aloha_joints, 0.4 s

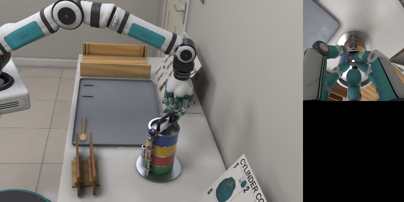R joints 32 49 60 0 71 94, 644 -368 236, 0 0 -100, -59 -81 0, 31, tips 0 -34 147, 15 -5 146, 10 12 146, 13 -17 93, -15 -4 147. Torso joints 697. Base. Camera -69 -1286 997, 46 71 -53, 87 -49 9
[0.562, 0.862, 1.043, -0.002, 1.232, 1.641, 0.20, 0.000, -0.034, 0.147, 0.015, -0.005, 0.146, 0.010, 0.012, 0.146, 0.013, -0.017, 0.093, -0.015, -0.004, 0.147, 0.697, 0.000, 0.000, 0.000]

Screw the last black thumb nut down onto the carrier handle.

[0.565, 0.863, 1.038, 0.004, 1.239, 2.211, 0.22, 0.000, -0.035, 0.147, 0.015, -0.005, 0.146, 0.007, 0.020, 0.148, 0.013, -0.017, 0.093, -0.014, -0.008, 0.148, 0.697, 0.000, 0.000, 0.000]
